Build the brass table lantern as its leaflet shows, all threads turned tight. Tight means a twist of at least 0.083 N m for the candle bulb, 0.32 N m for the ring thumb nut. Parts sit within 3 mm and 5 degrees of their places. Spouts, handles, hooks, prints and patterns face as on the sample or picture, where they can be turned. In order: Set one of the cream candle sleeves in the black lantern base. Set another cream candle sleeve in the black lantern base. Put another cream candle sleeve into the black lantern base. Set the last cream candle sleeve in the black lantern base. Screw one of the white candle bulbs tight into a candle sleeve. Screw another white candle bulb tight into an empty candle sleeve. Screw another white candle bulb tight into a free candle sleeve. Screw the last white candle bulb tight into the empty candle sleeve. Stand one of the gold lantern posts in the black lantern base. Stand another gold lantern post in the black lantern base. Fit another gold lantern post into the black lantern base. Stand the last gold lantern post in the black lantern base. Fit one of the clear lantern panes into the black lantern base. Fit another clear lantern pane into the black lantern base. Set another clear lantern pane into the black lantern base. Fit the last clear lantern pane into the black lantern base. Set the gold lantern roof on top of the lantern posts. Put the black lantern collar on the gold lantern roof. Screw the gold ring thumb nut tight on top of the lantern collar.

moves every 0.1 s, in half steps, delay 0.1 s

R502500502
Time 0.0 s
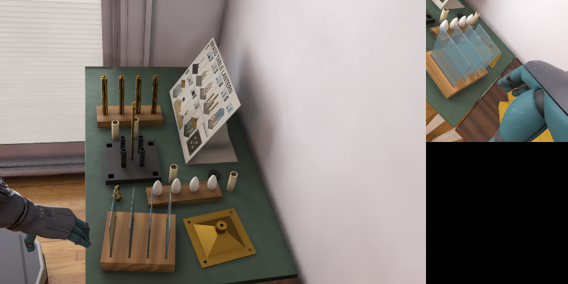C543 R446714386499600501592500539093t515490622i521603619m504605623r487605619l472601598e406670390

R502494502
R502480502e498480500
R502466502e500464500
R502454502e500454500
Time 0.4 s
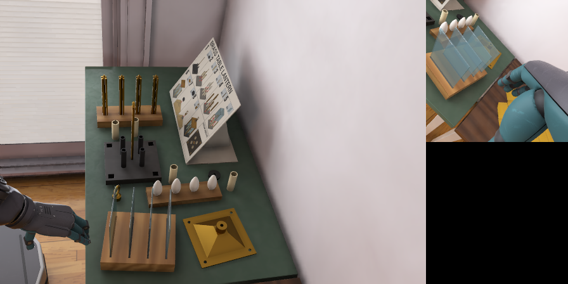C543 R446710386500600501592500539093t515490622i521603619m504605623r487605619l472601598e406666390

R502448502e500448500
R502448500e500450498
R502456500e500456500
R502464502e500464500
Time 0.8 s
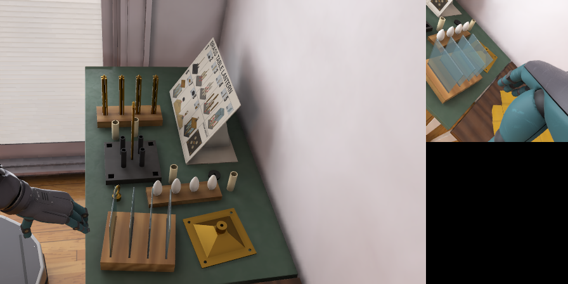C543 R446699386500600501592500539093t515490622i521603619m504605623r487605619l472601598e406655389

R502472502e498468502
R502484502
hold
hold
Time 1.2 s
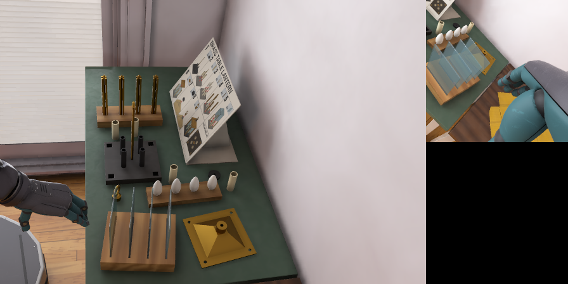C543 R446695386500600501592500539093t515490622i521603619m504605623r487605619l472601598e406651390

hold
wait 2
Rm500498500
Ri498500500m500480500r500490503l500497501
Ri496500500m500457492r500466500l501481506
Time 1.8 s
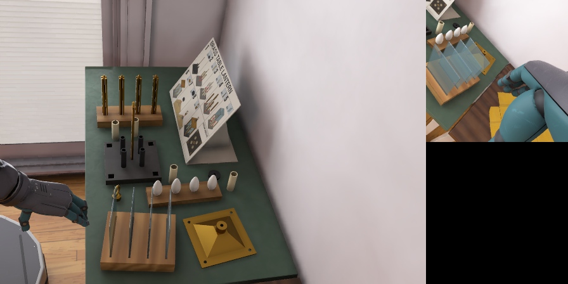C543 R446695386500600501592500539093t515490622i521603619m504599623r487603620l472601599e406651390

Ri495500500m502442473r502439482l505454501
Rm502456468r504441460l509440479
Rm502478478r505466464l509454468
Rr502489480l506479476
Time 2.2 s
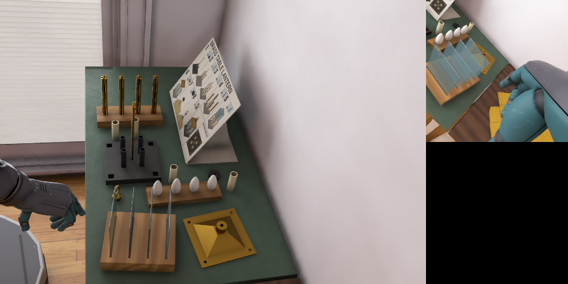C543 R446695386500600501592500539067t515490622i516603619m506540594r491535589l479538585e406651390

Rm500496493r500498492
Rt500501500r500498493l501498494
R508506515t500504500i500496501l501499495
R519514535500498500500t500508500i499493502
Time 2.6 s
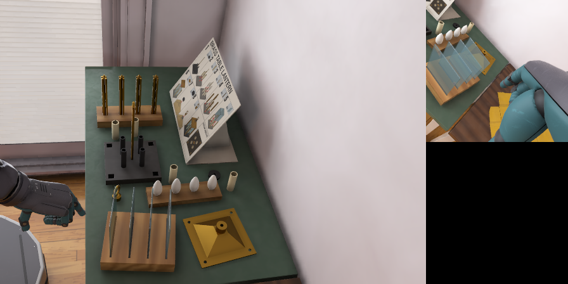C543 R446696387500600501592500539063t515492622i516602619m506536587r491532579l481532572e406651391

R533526560500496500500t500510500i499491502
R544536580500494500500t500510500
R550544595500492500500t500511500i500493502
R554546599500492500500t500511500
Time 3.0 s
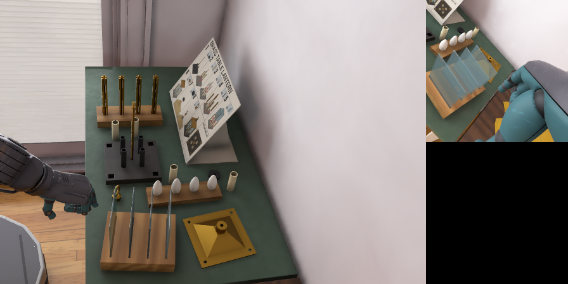C543 R455703403499600500590500543045t515504622i515593621m506536587r491532578l481532571e413658404

R555546604500494500500t500510500i500495501
R555546604500496498500t500507500i500493501
R555548604500496498500t500505500i500491501
R555546604500496498500t500504500i500489501
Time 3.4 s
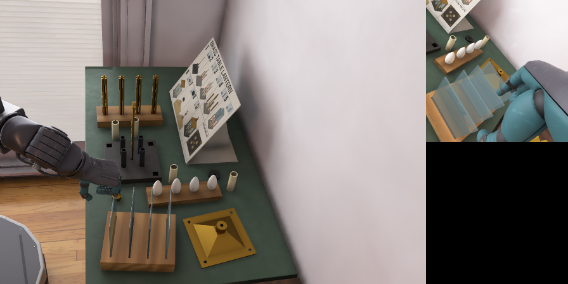C543 R467714426499600500588501547031t515514622i515584623m506536587r491532578l481532571e423666422

R557548604t500504500i500494500
R557548604500498498500t500503500i500498500
R557546604t500498500i500502500
R557546604t500499500
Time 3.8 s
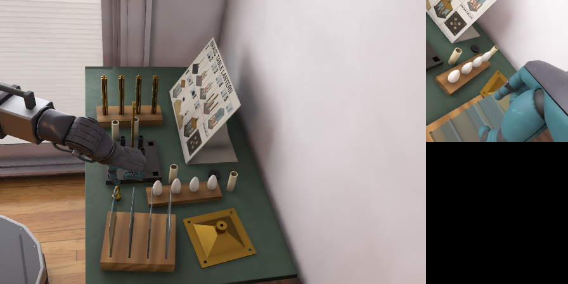C543 R480724448499600500587501548025t515518622i515579623m506536587r491532578l481532571e434675440

R557548602t500501500
R557548604t500500499i500504500
R557546604500498498500t501513497i501490500m501499498r500499498l501500498
R557544604t499500500i500502500m501500500r500499500l501500500
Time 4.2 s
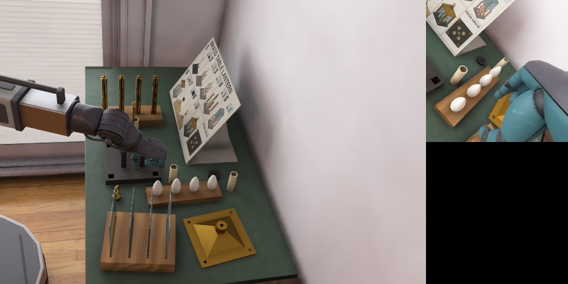C543 R492735471500600499587501549022t515520621i516579623m506536586r491531578l481532570e445684459

R557548602502498500500t499499501i499501500r500500501
R558552600502498500500i499502499m500501501r500500501
R553558591500498498500t500499500i499500499
R545562578i500499500
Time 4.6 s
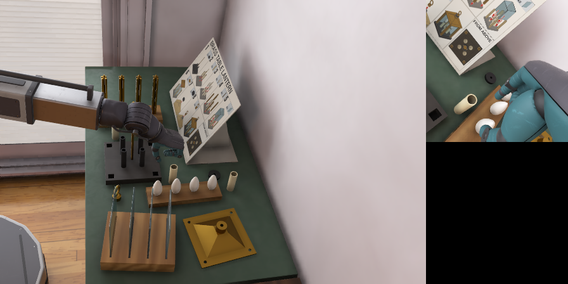C543 R504746493499600499586501550023t515519622i515579623m507536587r491531578l482532570e457693476

R530558553t500499500i500498500
R516548527i500497500
R507530509
hold
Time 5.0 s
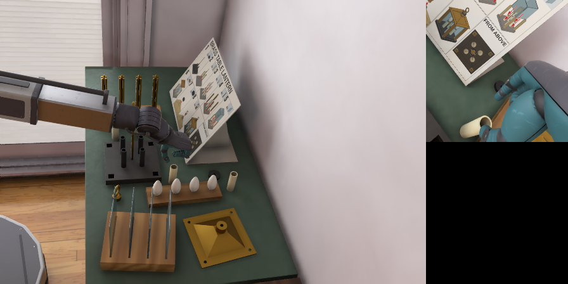C543 R508757501500600499586500551023t515519622i515576623m507537587r491531579l482532570e461702483

R502502500
hold
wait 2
R499496492
R500492484
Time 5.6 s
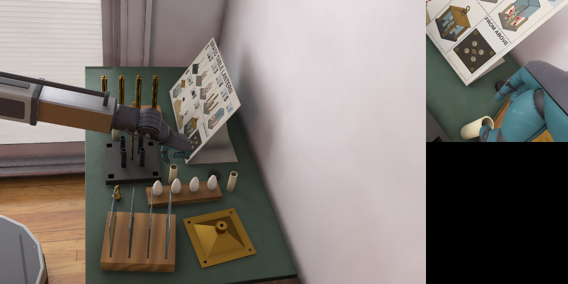C543 R508757501500600500586500551023t515519622i515576623m507537587r491531579l482532570e461702482

R500490484
R500492488502500502500
R499496494
hold
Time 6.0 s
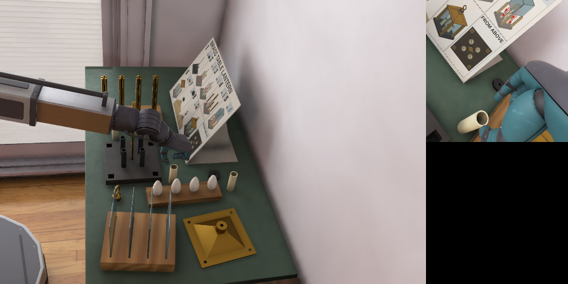C543 R508755497499600500586500550023t515519622i515576623m507537587r491531579l482532570e461701480

hold
R502518500498500500500t500501500i500499500
R502538500t500504500i500496500
R502546500
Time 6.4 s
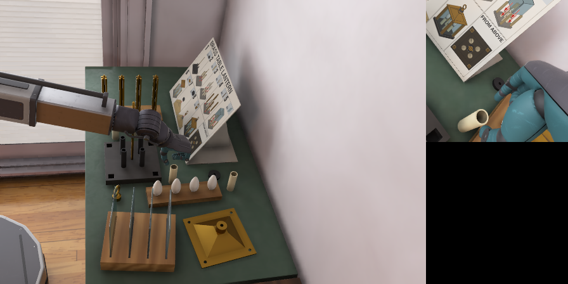C543 R508758497499600500586501550022t515519622i515576623m507537587r491531579l482532570e461704480

R500544500t500504500
R500536500t500504500i500497500
R502524500t500504500
R500512500t500504500i500498500
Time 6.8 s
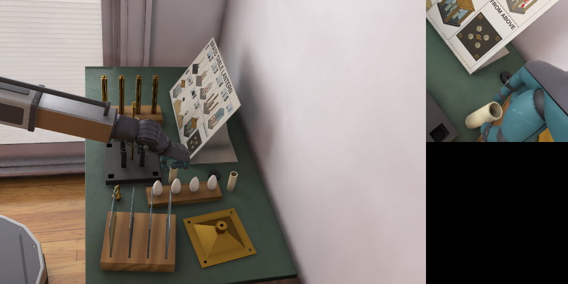C543 R508766497499600500586501550015t515524622i515571623m507537587r491531579l482532570e462711480

Rt500505500i500497500
Rt500505500
R502500500t500505500i500497500
Rt500505500i500497500
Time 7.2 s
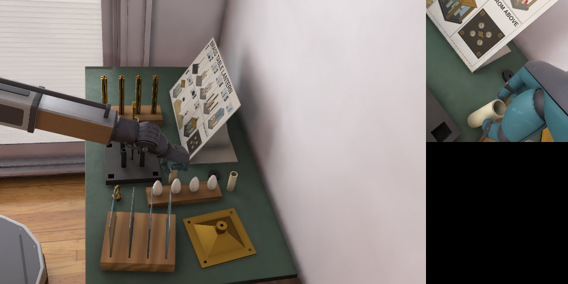C543 R508767497499600500586501550008t515530622i515568623m507537587r491531579l482532570e461711480

Rt500502499i500499500
R500498500t501506498i501495499m500499498r500500498l501500499
R500482500t501510496i501489498m500498496r500499496l501499496
R498464502t501511496i501488498m500498496r500499496l502499496
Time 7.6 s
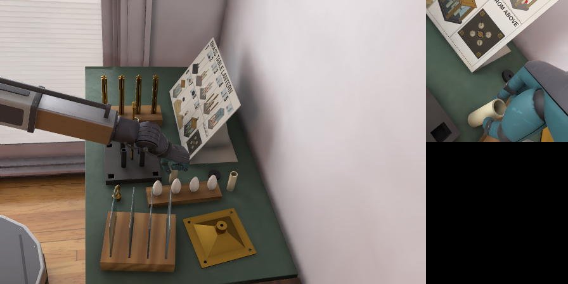C543 R508767497499600500586501550006t515531622i515568623m507536586r491531578l482532570e461710480

R485444508500498500500t501511496m500498496r500499496l502499496
R470428514500494500500i502489498m500498496r500499496l502500496
R455420519500492500500m500498496r500499496l501499496
R446416522500492500500m500499496r500499496l501499496
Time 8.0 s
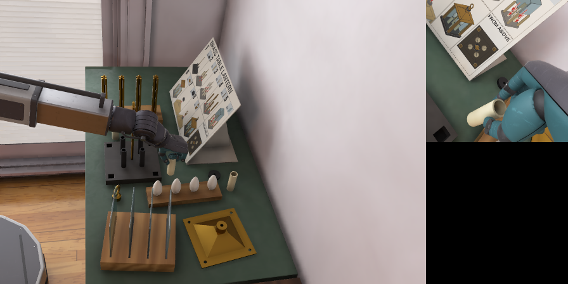C543 R503753500500600499585500553004t515531622i515567623m507533581r492530573l483531564e455697482

R438422525500494500500m500499496r500499496l501499496
R433436526500494500500m500499496r500499496
R438458525500492502500m500499496r500499496
R448478520502492502500m500499496r500499496l500501499
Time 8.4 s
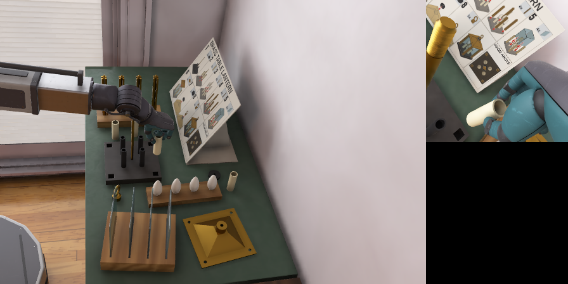C543 R489737505501600499582500557003t515531622i516567623m507532576r492528569l484530559e441685485

R459498516502494502500
R470514512500494502500m500500497r500500497l500501499
R485524508
R495526503
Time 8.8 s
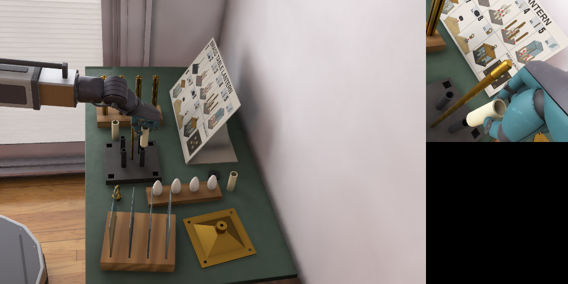C543 R480738508500600499579501561003t515531622i516567623m507532572r492528566l483531557e435687487

R500518500t502511497m500501498r500501498
hold
hold
hold
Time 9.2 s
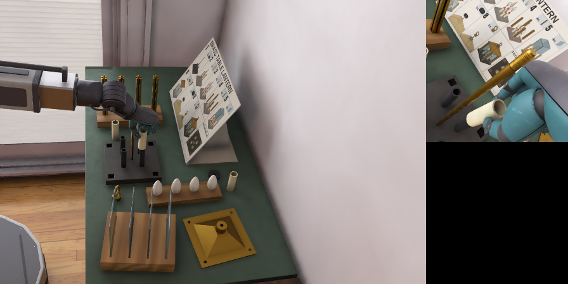C543 R480741509500600499579501561003t515531622i516566623m507533570r492528565l483531557e435688487

hold
hold
R504500501
hold
hold
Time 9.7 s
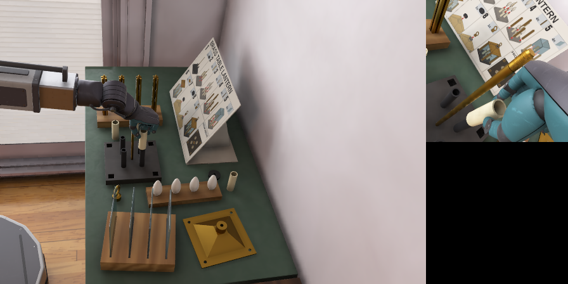C543 R480741509499600499579501561003t515531622i516566623m507533570r492529565l483531557e436688487

hold
R502502498500500498500
R500504498498500498500
R500504500496500497500
R500504500496500497500
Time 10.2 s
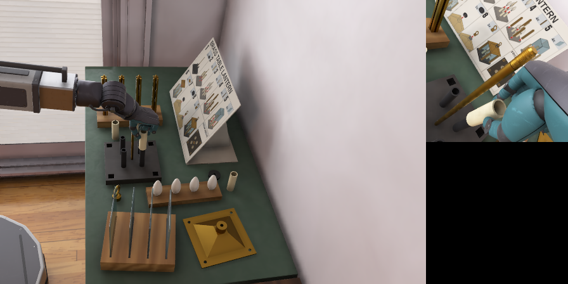C543 R480741509501600498579500561003t515531622i516566623m507533570r492529565l483531557e435689487

R500504500496500497500
R500504500
R502506498498500498500
R502508498
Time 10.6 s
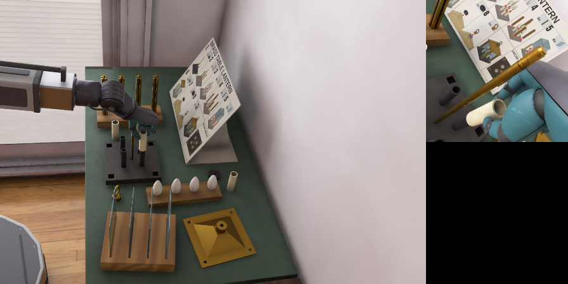C543 R480742508503600496579500561003t515531622i516566623m507533570r492529565l483531557e434690488

R500508500
R500508500
R502508500
hold
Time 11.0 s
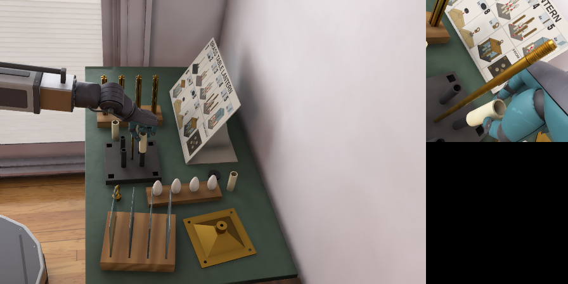C543 R480744508503600496579500561003t515531622i516566623m507533570r492529565l483531557e434691488

hold
hold
R500518500
R500536500
R502548500
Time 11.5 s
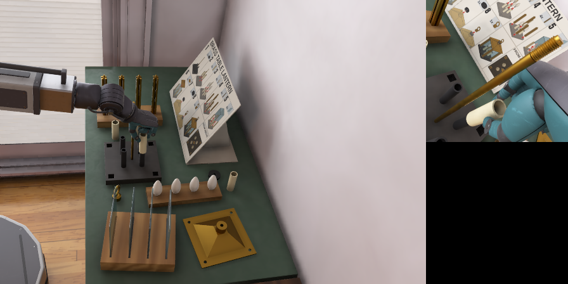C543 R480747508503600496579500561003t515531622i516566623m507533570r492529565l483531557e434694488

R502554500500500502500
R500552500
R500546500
R500532498
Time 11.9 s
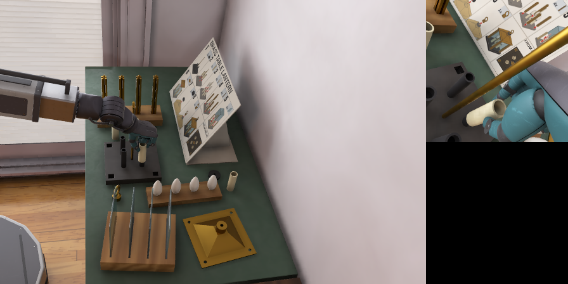C543 R480758508502600496579501561003t515531622i516566623m507533570r492529565l483531557e434704488

R502518498
R502510500
hold
hold
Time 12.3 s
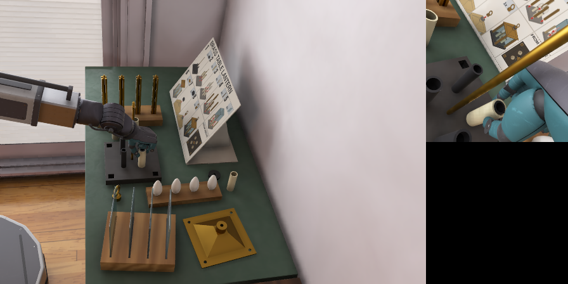C543 R480762508502600496579501561003t515531622i516566623m507533570r492529565l483531557e434706488

hold
Rt502509497i501492498r500500498
Rt500503499i500497499r500500499
R500502500t500499500i500501500r500500501
R500498500r500500501
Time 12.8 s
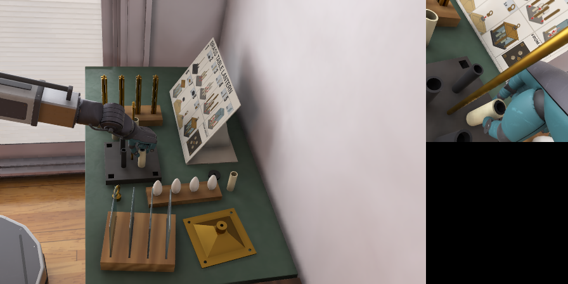C543 R480762508502600496579501561004t515531622i516567622m507533570r492528565l483531557e434706488

R502482500t500499500r499500500
R502464498t500499500i500501500r500500499
R504458499t500497500i500503500
R509458495502504500500t500491500i500507500m500500504r500500503l500500502
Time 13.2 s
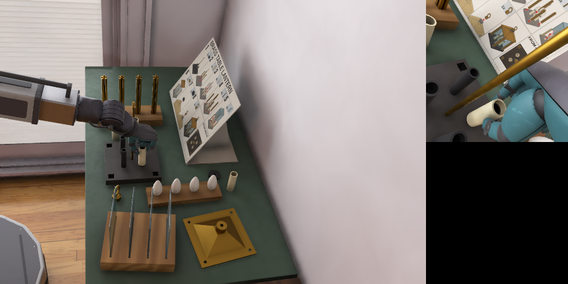C543 R480756508503600496579501561007t515529622i516569623m507533570r492528566l483531557e434700488

R524454488507516497500t500491500i500507500m500501507r499501505l499500505
R542448478509526493500m500502512r499501505l500499507
R559444471513534492500i499501500m499502511l499501508
R574444469517540493500m499503508r500501503l500501505
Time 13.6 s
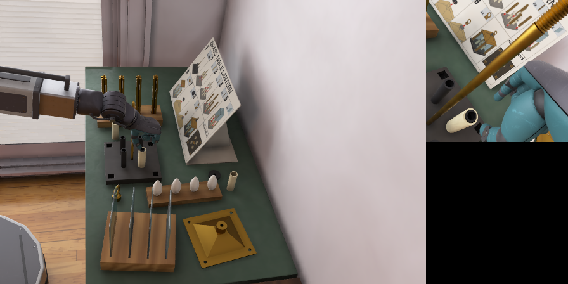C543 R487745505505600501587495549020t515520622i516576623m507534579r492529571l483530563e438693485

R585456471522544491500m500501503r500501503
R595470474526544490500m500501503r500501503l500501502
R604488480528542490500r500501503l500501502
R612504485529542492500m500501502r500501503l500501502
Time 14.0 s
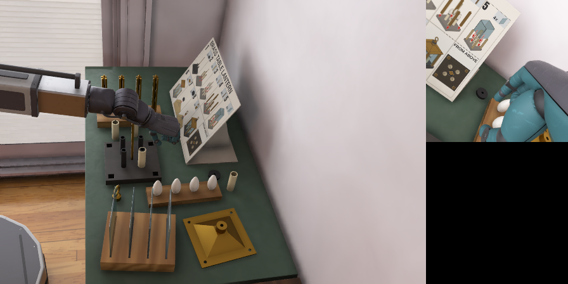C543 R506737499514598515597484517021t515520622i515576623m506535585r492531575l482532567e450691482

R613514489531542495500l500501504
R611522491531542497500
R606528492529542498500l500500502
R604534494528544502500
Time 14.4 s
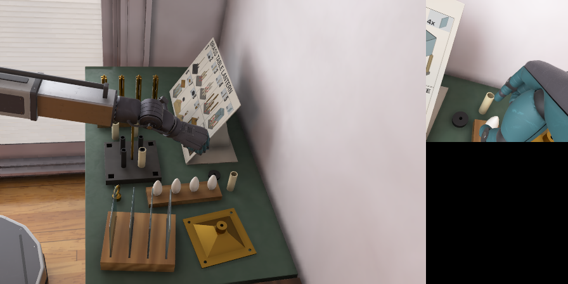C543 R531739497524592531596482481021t515520622i515576623m506536587r492531578l482532570e469698483

R598540495527544506500
R592546494527542508500
R576554495523536510500
R557560497517528509500
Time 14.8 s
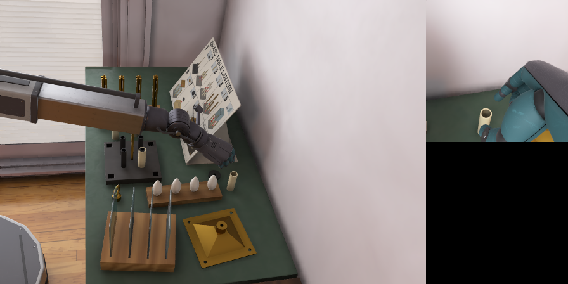C543 R552748496530586541586494449021t515520622i515576623m506536587r492531578l482532570e488706486

R535556499510516503500
R516542500504508501500
R504522501
hold
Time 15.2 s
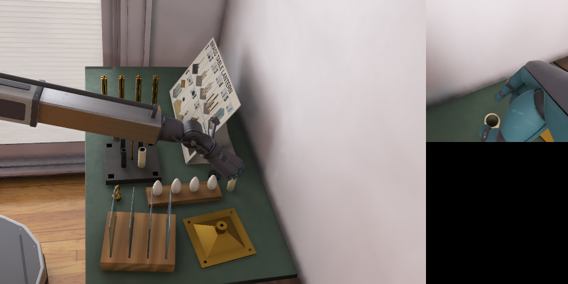C543 R559759495533584544579501439021t515520622i515576623m506536587r492531578l482532570e494714487

hold
hold
hold
R500514500t500503500i500498500
R500528498t500505500i500496500
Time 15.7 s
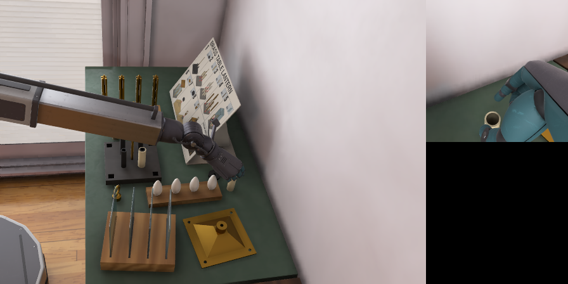C543 R559760495533584543579500439021t515520622i515575623m506536587r492531578l482532570e494715487

R500534498
R500534500t500504500i500496500
R500526500t500504500i500497500
R500516500t500504500i500496500
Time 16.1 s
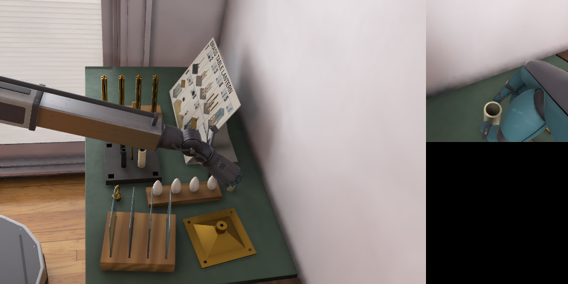C543 R559767495533584543579500439013t515526622i515570623m506536587r492531578l482532570e494721487

R500508500t500504500i500496500
Rt500504500i500496500
Rt500504500i501495500
Rt500501500i500499500
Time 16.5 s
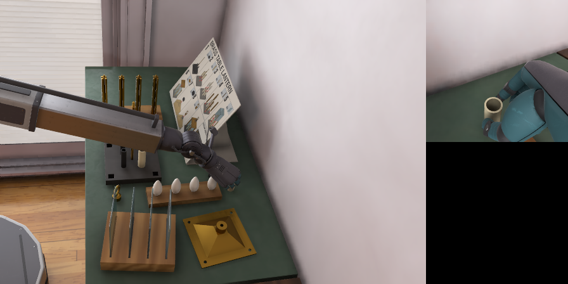C543 R559768495533584543579500439007t515529622i515567623m506536587r492531578l482532570e494722487

Rt500505498i500495499m500500499r500500498l501500499
Rt501510496i501491498m500498496r500499496l501499497
R500498500t501512496i502488498m500498496l502499496
R500482500498498500500m500498496r500499496l502499496
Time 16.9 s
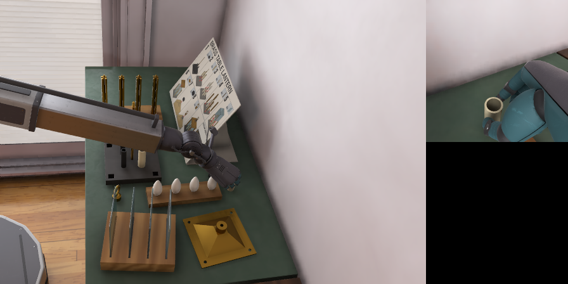C543 R559768495533584543579500439005t515531621i515566623m506535584r492531576l483531567e494722487

R496464501496496499500m500498496r500499496l502499496
R487446504494486499500m500498496r500499496l501499496
R477434505488474500500m500499496r500499496l501499496
R469424505484464500500m500499496r500499496l501500497
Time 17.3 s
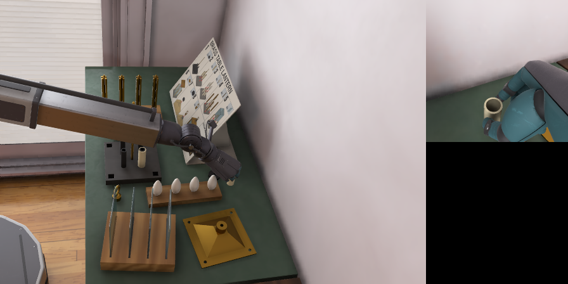C543 R556757496528586542586497448004t515530622i516565623m506533579r492530571l484530562e491712486

R462416510484456500500m500499496r500499496l500500497
R451418513486454500500m500499496r500499496
R443426518488454502500m500499496r500499496l500500498
R434436524487452504500
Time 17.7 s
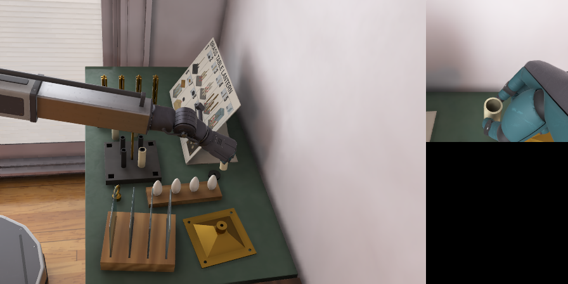C543 R544739499514591539598493481003t515530622i516564623m507532574r492528567l483530558e484695481

R425442529489452504500m500500497r500500497l500501499
R416448532493452507500
R410456535495452509500
R405460538496452512500t502512496m500501498r500501497
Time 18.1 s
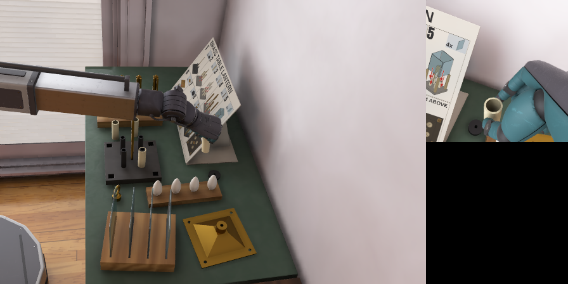C543 R525728506497594534598496517003t515530622i516564623m507532571r492528565l483531557e475683480

R401466539498452512500
R403474540500452512500
R407482538502452512500
R414492535506452513500
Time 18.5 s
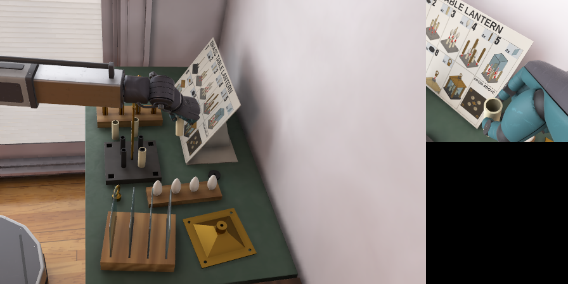C543 R503721514479593529586503551004t516530622i516564623m507533570r492529564l483531557e466676482

R420504532508452513500
R431516526508456513500
R444528522508460513500
R455544517510462512500
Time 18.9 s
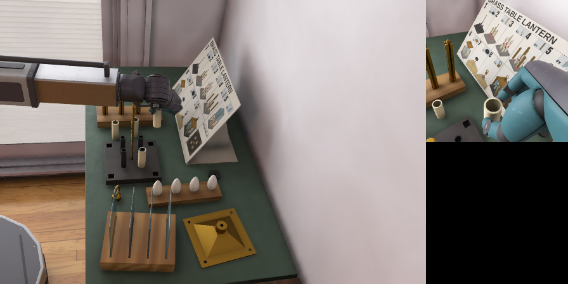C543 R487724520463589525564505577004t516530622i516564623m507533570r492529564l483531557e465679483

R461556514513462510500
R466560513513464510500
R472560512511470510500
R483550507507482507500
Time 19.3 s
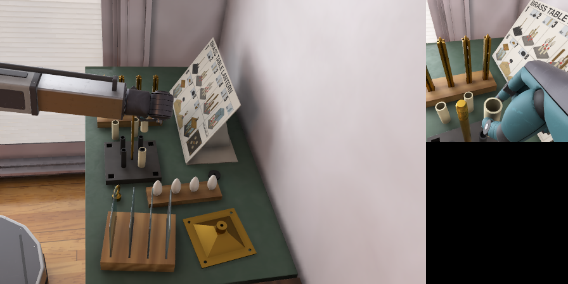C543 R479736523451585521541501591004t516530622i516564623m507533570r492529564l483531557e469693485

R493536503
R498520500500498502500
hold
hold
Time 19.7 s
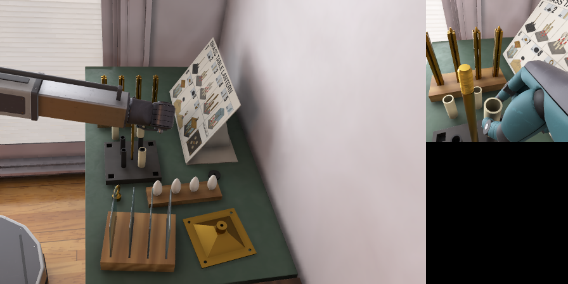C543 R477741523449584520538500593004t516530622i516564623m507533570r492529564l483531557e470698485

R502500500
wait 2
R502502500
R504504503
R504506503
hold
